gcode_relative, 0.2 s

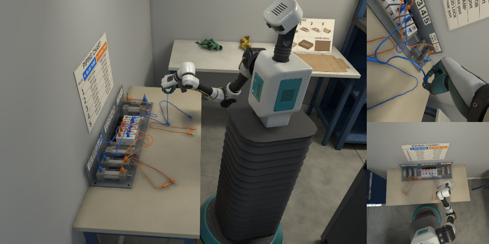R 399 -406 1010, -9 -45 -89, 98 -20 0, 1, tips 15 36 124, 16 58 126, 7 45 62, -10 43 56, -22 42 51. Base. Camera 607 956 1864, -17 -77 -61, -98 20 2

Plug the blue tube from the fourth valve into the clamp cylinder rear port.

G91 G1 X5.2 Y19.7 Z6.3 A8.0 B-1.4 C-0.1 S0.0
